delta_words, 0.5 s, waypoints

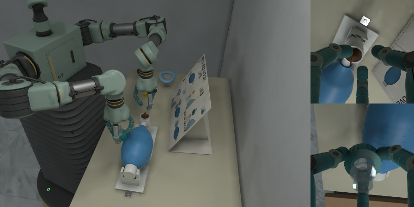R -133 707 688, 0 100 0, 86 0 -51, 44, tips 0 -29 146, 26 16 146, -25 16 146. L -34 725 896, 0 100 1, 63 0 77, 32, tips 0 24 146, 21 -12 146, -21 -12 147. Base. Camera 881, 0 63 78, 100 -1 0

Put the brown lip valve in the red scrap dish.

R right 1 away 1 close 15t500538478i458473466m543476467 L left 8 down 6 near 29 tipaway 0 open 1t500500500i500500500m500500500 B500500500
